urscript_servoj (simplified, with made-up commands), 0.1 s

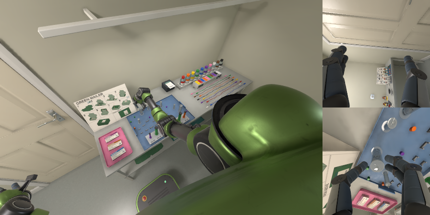R joints 4 34 58 27 -62 135, 726 -218 106, 0 0 -100, -82 -58 0, 39, tips 0 -29 146, 12 27 147, -12 27 147. L joints 35 -12 143 1 -80 0, 467 483 388, 83 56 0, 0 0 -100, 126, tips 0 75 145, 12 -74 147, -12 -74 147. Torso joints 750. Base. Head -33 52. Camera 97 -41 899, 52 -34 -78, -55 -84 0
right: servoj([0.0642, 0.6001, 1.0133, 0.4748, -1.0827, 2.3509])
right: rq_move(176)
right: set_thumb([0.000, -0.029, 0.146])
right: set_index([0.012, 0.027, 0.147])
right: set_middle([-0.012, 0.027, 0.147])
left: servoj([0.6034, -0.2178, 2.4911, 0.0089, -1.3993, -0.0061])
left: rq_move(0)
left: set_thumb([0.000, 0.075, 0.145])
left: set_index([0.012, -0.074, 0.147])
left: set_middle([-0.012, -0.074, 0.147])
set_torso([0.750])
set_base([0.000, 0.000, 0.0000])
set_head([-0.5789, 0.9007])

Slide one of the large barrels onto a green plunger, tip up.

right: servoj([0.0635, 0.6006, 1.0120, 0.4749, -1.0814, 2.3509])
right: rq_move(181)
right: set_thumb([0.000, -0.026, 0.146])
right: set_index([0.012, 0.024, 0.147])
right: set_middle([-0.012, 0.025, 0.147])
set_base([0.000, 0.000, 0.0001])
